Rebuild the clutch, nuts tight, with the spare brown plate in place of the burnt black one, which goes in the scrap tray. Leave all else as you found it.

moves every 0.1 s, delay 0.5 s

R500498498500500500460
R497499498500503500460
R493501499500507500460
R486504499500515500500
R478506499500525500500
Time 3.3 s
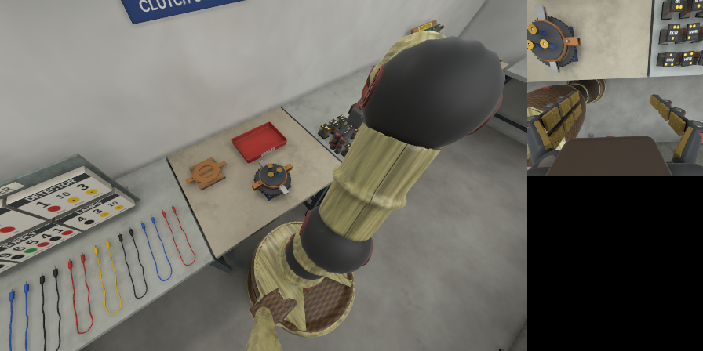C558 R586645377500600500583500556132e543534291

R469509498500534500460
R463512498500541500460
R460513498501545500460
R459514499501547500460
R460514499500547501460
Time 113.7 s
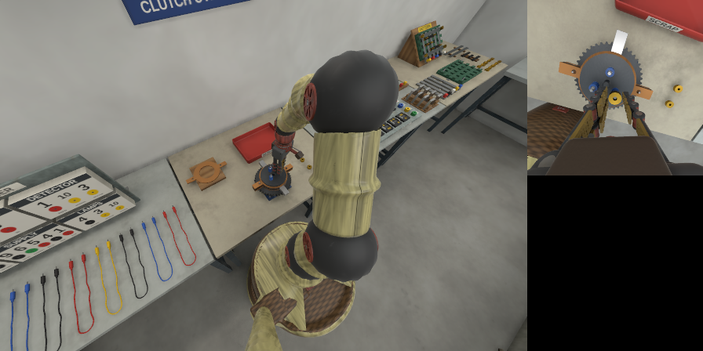C558 R520685373499600500574500567030e529541301

R500499499500555500500
R501498499501555500500
R501498499501554500500
R500498498500554500500
R500499499500555500500
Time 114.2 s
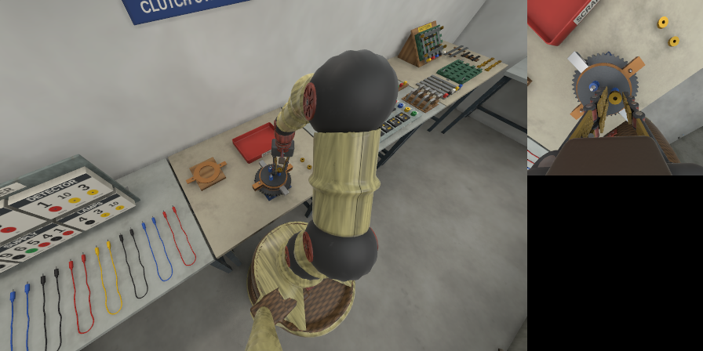C558 R520685373500600500596500473030e529541301

R500499499500555500500
R500499499500555500500
R500498499500555500500
R500498499500555500500
R500498499500555500500
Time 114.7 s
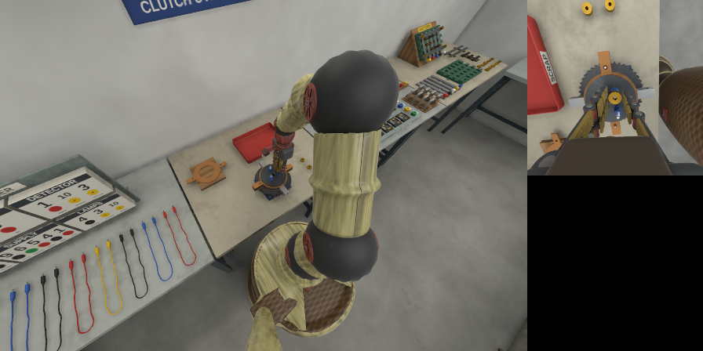C558 R520685373500600500529500404030e529541301

R501499499500551499500
R501499499500532499500
hold
hold
hold
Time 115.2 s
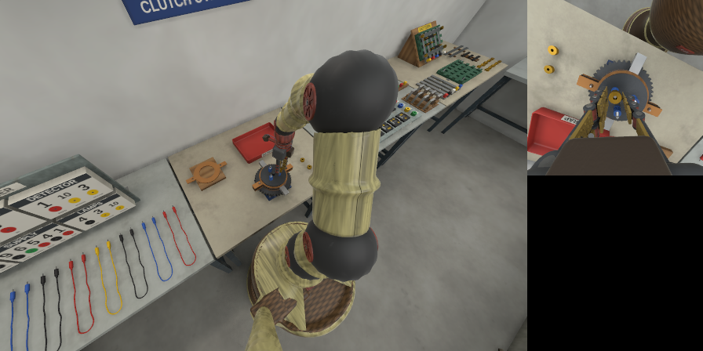C558 R520685373500600500441500419030e529541301

R500498499500499500489
R500498499500497500500
R500499499500491500500
R500499499500483500500
R500498499500468501500
R501498499500454501500
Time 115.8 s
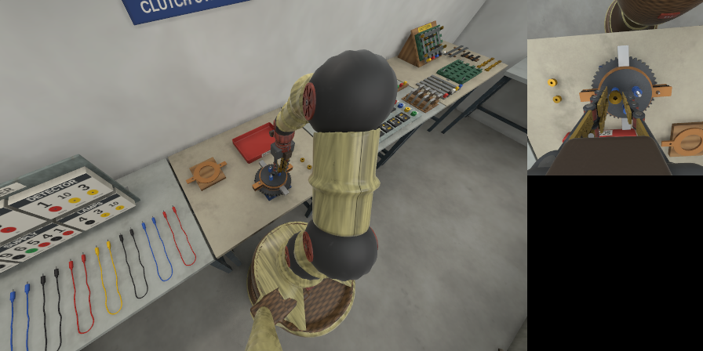C558 R520685373501600500415500447030e529541301

R501498499501447501500
R501498499501445500500
R501498499500445500500
R501498500500445500490
R501497500500445500500
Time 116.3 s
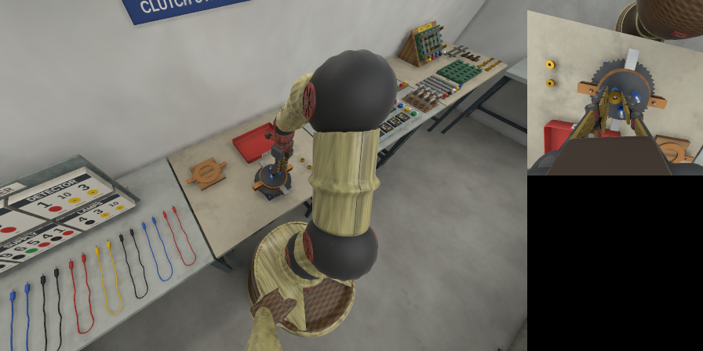C558 R520685373500600499440500420025e529541301

R501497500500445500500
R500497500500445500500
R500497500500446500500
R500497500500446501500
R500497500500445501500
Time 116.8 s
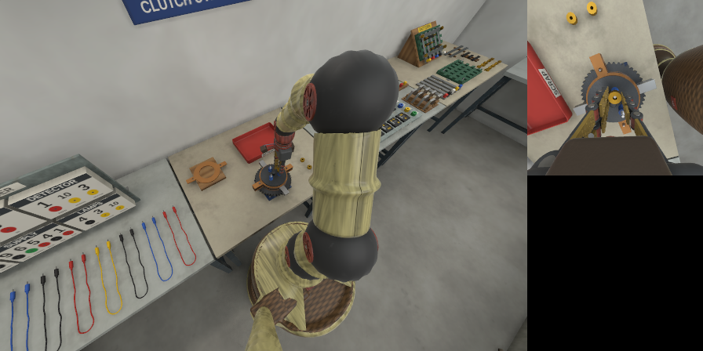C558 R520685373500600500545500411025e529541301

R500497500500445500500
R500497500500445500500
R500496500500445501500
R500496500500445501500
R499496499500445501500
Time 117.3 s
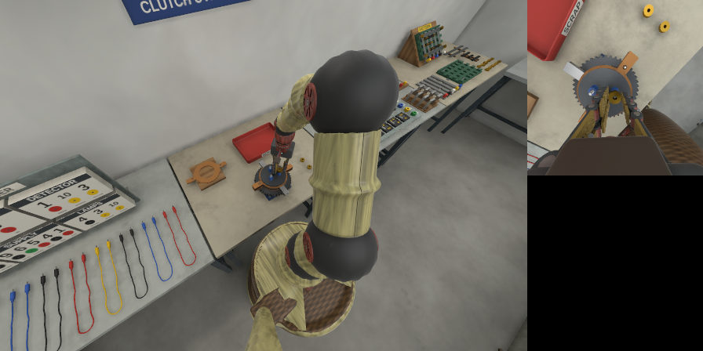C558 R520685373500600500600500491025e529541301

R499496499500445501500
R499496499500445501500
R499496499500445501500
R499496499500446501500
R500496499499446501500
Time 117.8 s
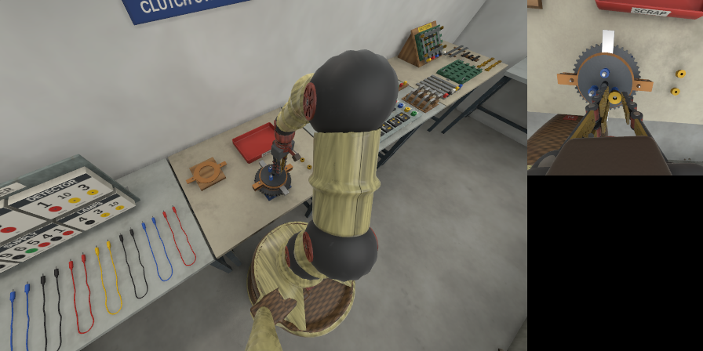C558 R520685373500600500568500573025e529541301

R500496499499445501500
R500498498500445500500
R500498498501445500500
R500498498500449500500
R500498499500468500500
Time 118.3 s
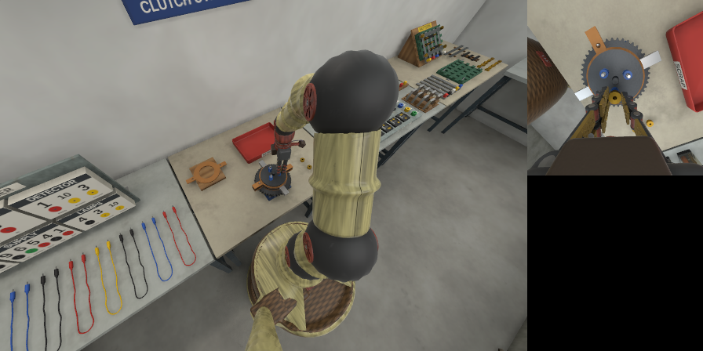C558 R520684373500600500465500594025e529541301

R500499499500488500500
hold
hold
R501492499
R502486500500501501500
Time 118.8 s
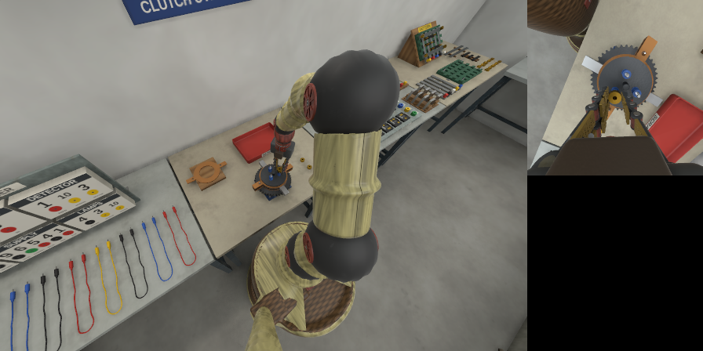C558 R520684373501600500405501533025e529541301

R506484509500505500500
R511485519500509500500
R517491530500514500500
R522496537500518500500
R524499540500519500500
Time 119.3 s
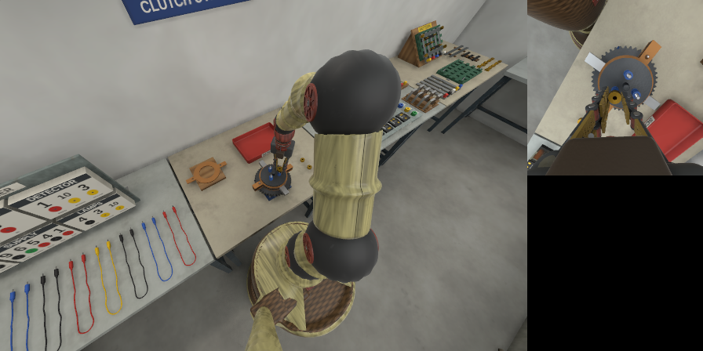C558 R520683373500600500405501531025e529540300

R523499540501519499500
R523498538501519499500
R523497538501519499500
R522498538501518500500
R522499538501518499500
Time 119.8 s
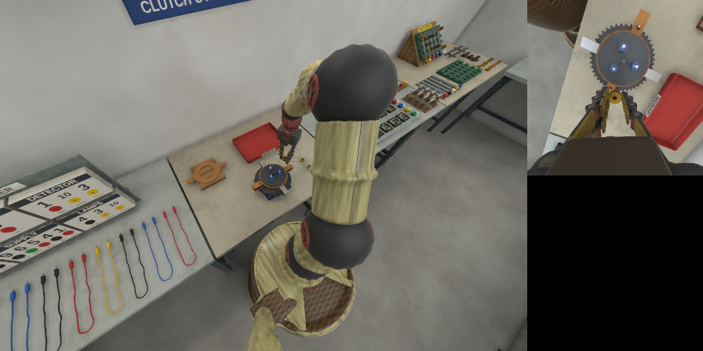C558 R528678388500600499415500552025e531541306

R521501536501519499500
R519505532501519499500
R515512526501519500500
R511519519501519500500
R507528511501519499500
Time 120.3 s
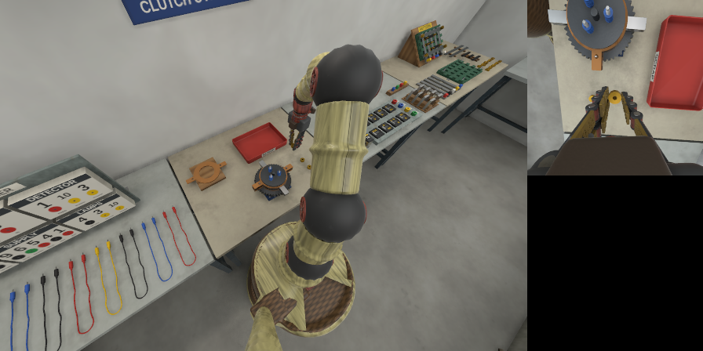C558 R541678411500600499440501580025e536550325

R504535506501518499500
R501540501501518500500
R500543499501518500500
R499542498501516500500
R499538498501512499500
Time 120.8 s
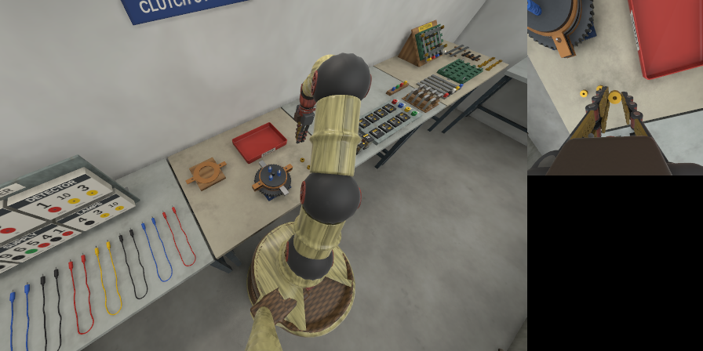C558 R548687424500600499472501596025e539559338

R499528498501507499500
R500519497
R500510498
R500507498
R499503499
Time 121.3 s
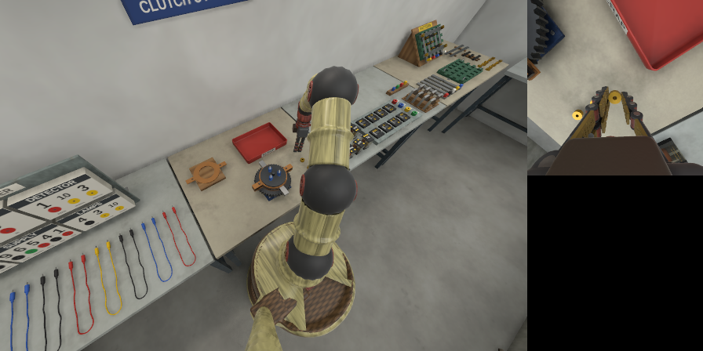C558 R549710425500600500502501600025e541570347

hold
hold
R499500499500500500510
R500500499500500500508
hold
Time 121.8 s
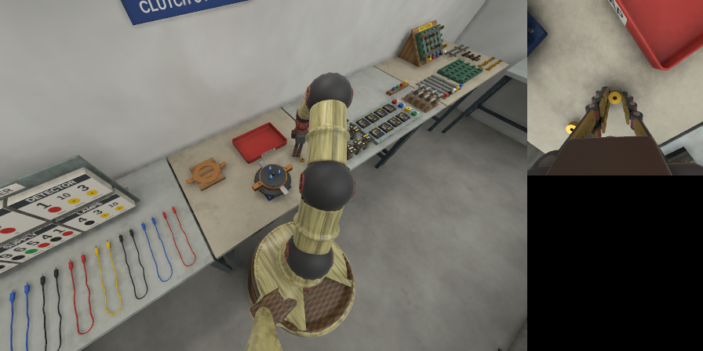C558 R549717425500600500504500600025e541574350

hold
hold
hold
hold
R499498498
hold
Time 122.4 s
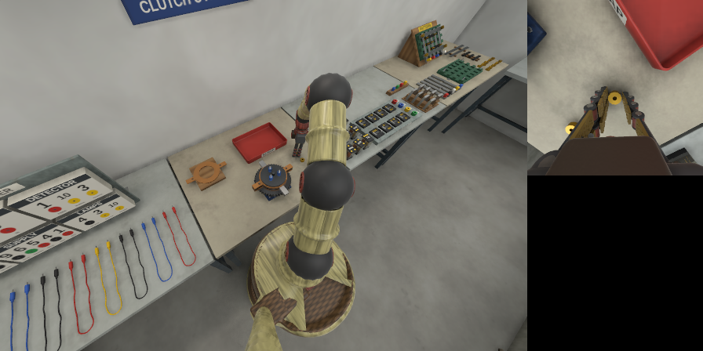C558 R549718425500600500504500600035e541575350

hold
hold
hold
hold
hold
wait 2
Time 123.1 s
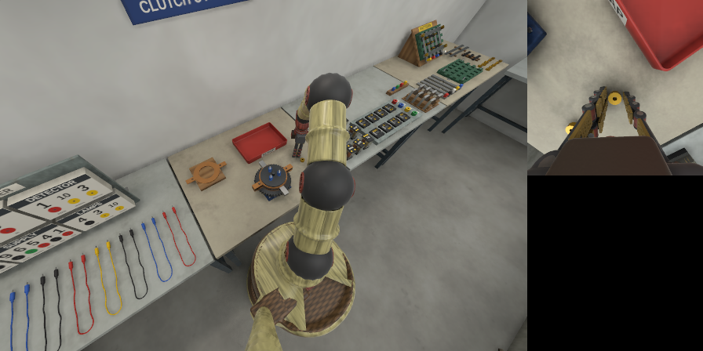C558 R549717425500600500504500600033e541574350

R499497498
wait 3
R500493499500500500495
R500484499
R500470499500499500500
R500460498500497500500
R499451498500495500500
R498447495500493501500
R494448489499492501500
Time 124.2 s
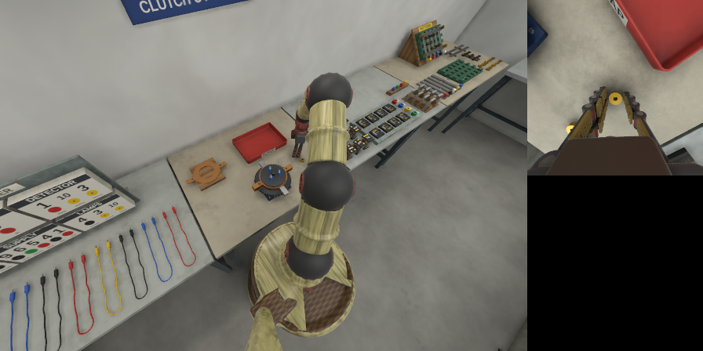C558 R549716424500600500504500600033e541573348

R489452480499491500500
R483462470499491500500
R478473461500491500500
R475485455500492500500
R474493453499493500500
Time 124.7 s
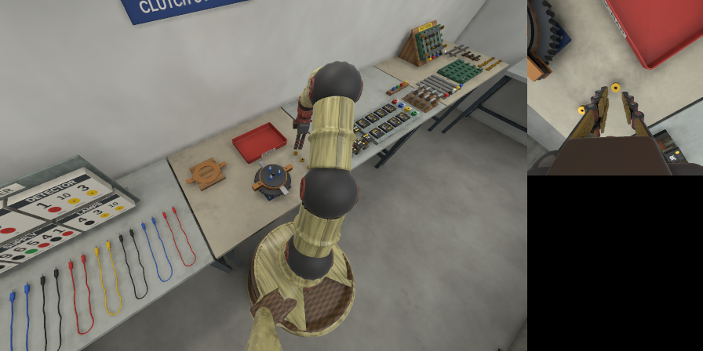C558 R548695424500600500497500600028e540562340

R474497453499493500500
R474499453499493500500
R474499452499493500500
R474499453499493501500
R476502456499494501500
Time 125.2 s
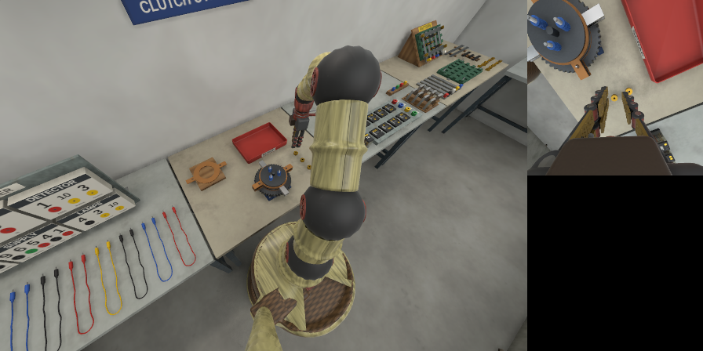C558 R538678405500600501480499598028e534546318

R479506462499495501500
R487513476499497500500
R495517491
R499519499
R501517500
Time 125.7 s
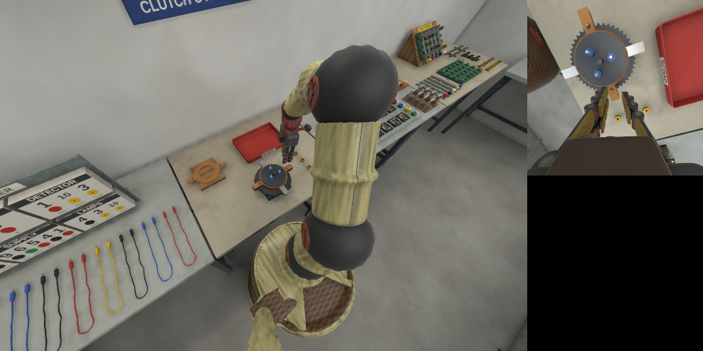C558 R526678383500600500469500595028e530541304

R501514498
R501510498
R500505498
R500501499
hold
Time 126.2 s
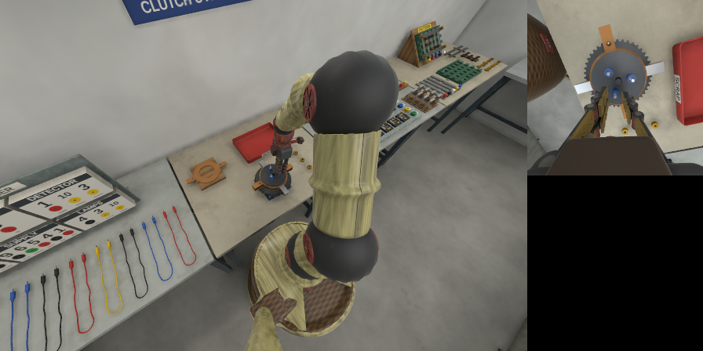C558 R519686373501600499464501593028e528542303

hold
hold
hold
R501499499
hold
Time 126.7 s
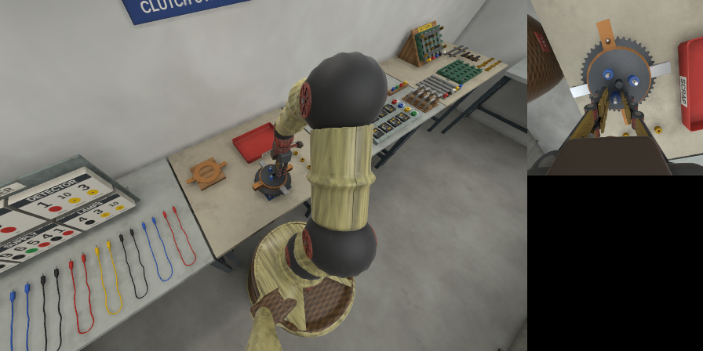C558 R520691373500600500464501593028e528543305

hold
hold
R500498499500499500485
hold
hold
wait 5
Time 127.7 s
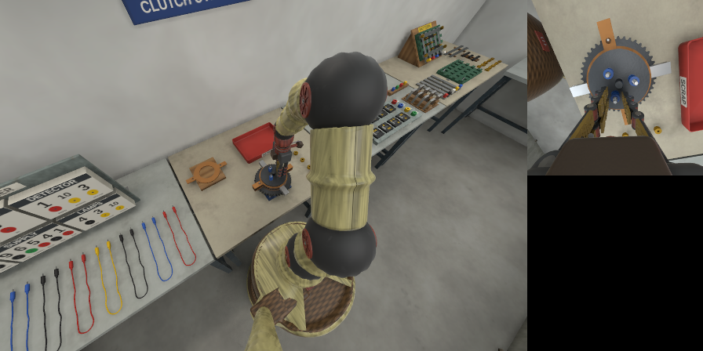C558 R520691373500600499463501593028e528543305

hold
R500499499500500500495
hold
hold
hold
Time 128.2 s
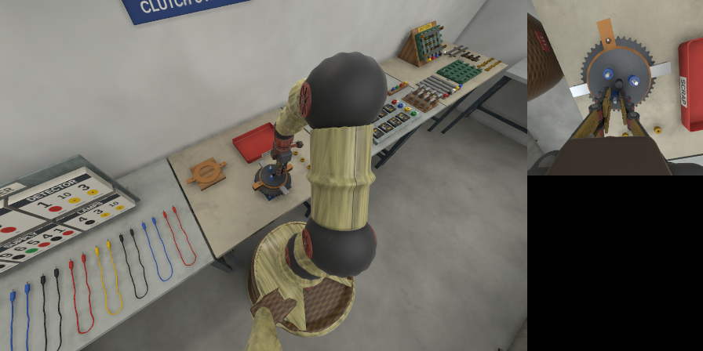C558 R520691373500600499463501593016e528543305

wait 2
R501492499
R501485499
R500476499
R501471501501501501500
R505475511500505500500
R510483524500509500500
R515492540500513500500
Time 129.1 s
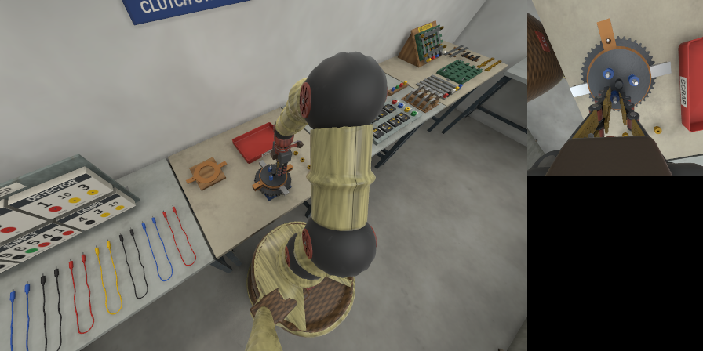C558 R520690373500600499463501593016e528543304

R519498549500517500500
R521499552500518500500
R521499551501518499500
R519502547501519499500
R517508543501519499500
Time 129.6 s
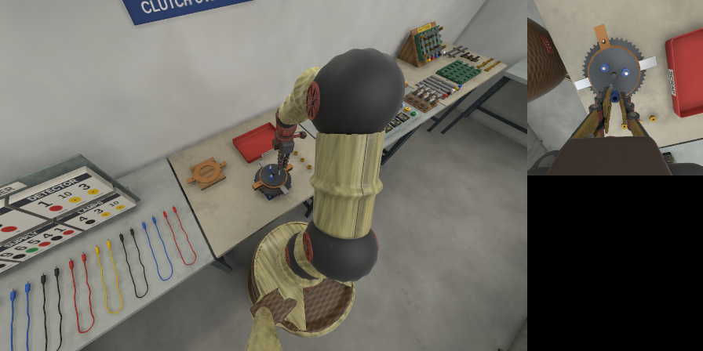C558 R522678381500600500472500596016e530541305

R513520533501520500500
R509531524502520500500
R505542512502519499500
R502548503501518499500
R499550498501516499500
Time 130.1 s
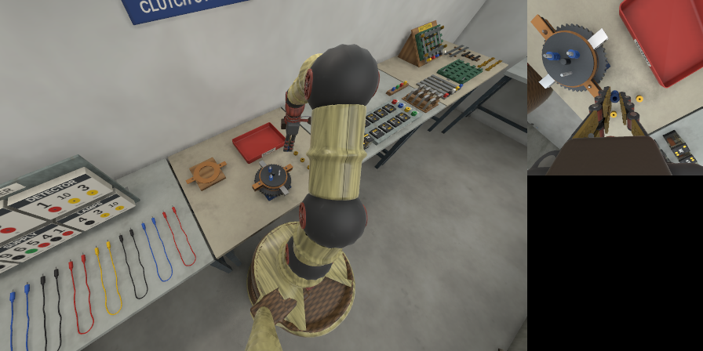C558 R532679405500600499502501600016e532548321

R499545498501513500500
R499534497501507500500
R500522497
R500512497
R499508497
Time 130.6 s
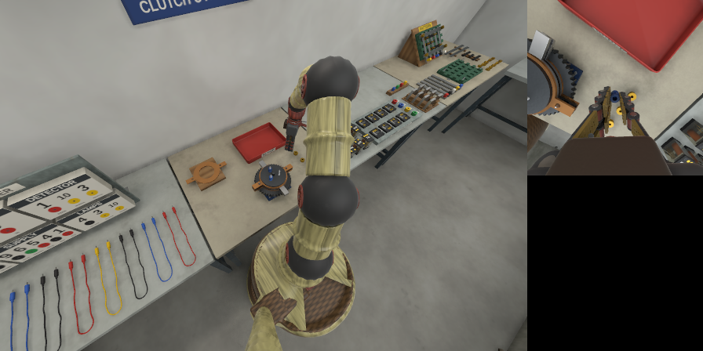C558 R536700416500600499540501592016e534563339

R499504498
hold
hold
R500501499500501500511
hold
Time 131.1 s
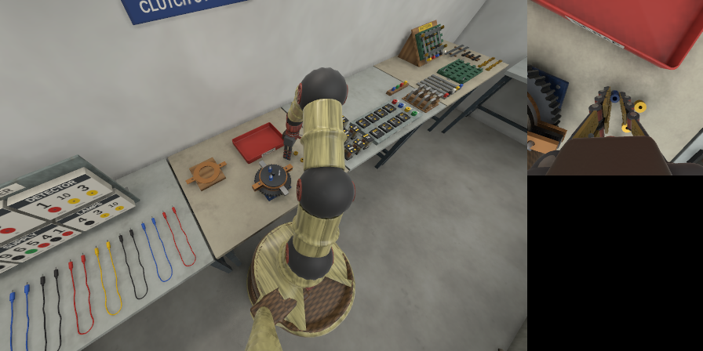C558 R536715416500600500548501588016e534569344

R500501499500500500500
hold
hold
hold
hold
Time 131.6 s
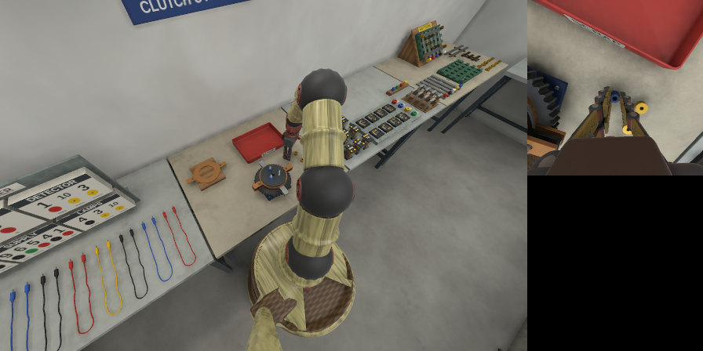C558 R536715416500600500548500588016e534569345

hold
hold
R499492499
R499484499
R500470499500503500500
